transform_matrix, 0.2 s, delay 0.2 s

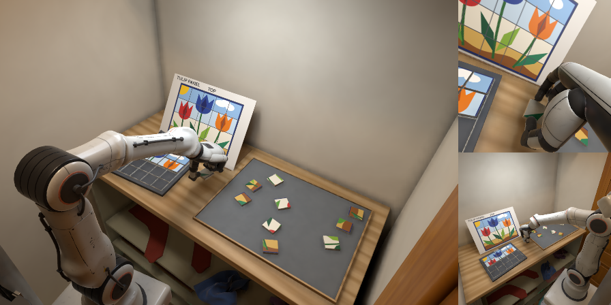R 572 -34 50, 6 10 -99, 94 -34 2, 25, tips 24 34 155, 24 96 157, 9 64 89, -14 61 80, -31 59 72. Base. Camera -213 -435 858, 73 28 -62, 39 -92 4
matrix: 0.340 0.939 0.058 0.572 0.934 -0.344 0.096 -0.034 0.110 0.021 -0.994 0.050; gripper: 0.025; thumb: 0.024 0.034 0.155; index: 0.024 0.096 0.157; middle: 0.009 0.064 0.089; ring: -0.014 0.061 0.080; little: -0.031 0.059 0.072
base: 0.000 0.000 0.000

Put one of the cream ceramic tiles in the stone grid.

matrix: 0.182 0.983 0.033 0.542 0.976 -0.185 0.118 0.065 0.123 0.011 -0.992 0.050; gripper: 0.010; thumb: 0.024 0.042 0.152; index: 0.025 0.088 0.155; middle: 0.009 0.064 0.090; ring: -0.015 0.061 0.080; little: -0.030 0.059 0.073
